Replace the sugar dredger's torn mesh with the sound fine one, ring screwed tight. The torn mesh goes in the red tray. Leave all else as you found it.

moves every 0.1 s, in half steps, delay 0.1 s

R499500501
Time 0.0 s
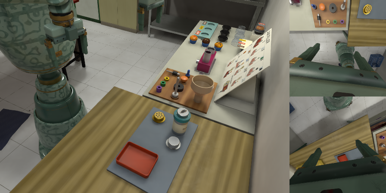C542 R437600409500600500564500577110e373538375 L507594474500600501436501423110e495555543

R499498501 L499498501
Re500502500 Le500502500
Re500506500 Le501506499
Re499510499 L500498500e503508497
Re499514499 L500496500e503510497
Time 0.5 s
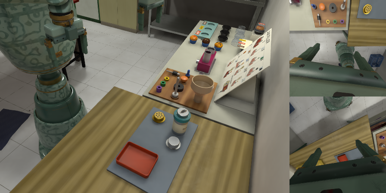C542 R437600409500600500564500577110e373538375 L507594474500600501436500423110e495556543

R499496499e499514499 Le503512497
Re499516499 Le503512497
R499496501e500518500 Le503514497
Re501520499 Le504516496
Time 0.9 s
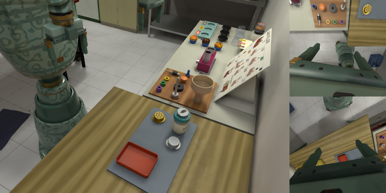C542 R437600409500600500564500577110e373542375 L507594474500600500436500423110e496558542

Re501516499 L499498501e501514496
R499500501e500514500 Le503510497
Re500518500 L499500501e501512496
Re503520500 Le503514494
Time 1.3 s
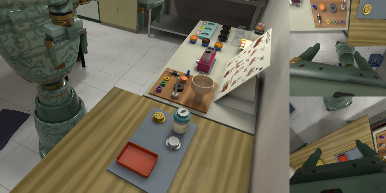C542 R437600409500600500564500576110e373546375 L507594474500600500436500423110e496561542

Re503516500 L500500500e501512496
R500500500e503512500 Le501508496
Re501508499 L499500501
hold
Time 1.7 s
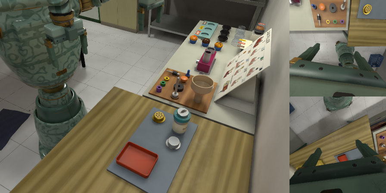C542 R437600409500600500564500576110e373549375 L507594474500600500436500423110e497564541

hold
hold
B501500500
L497500500 B504501500
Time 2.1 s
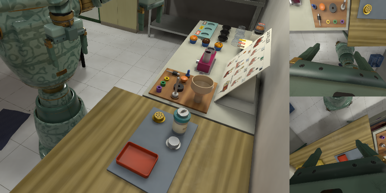C542 R437600409500600500564500576110e373550374 L507594474500600501436500423110e497564541

B507503500
B510504500
B513505500
B515506500
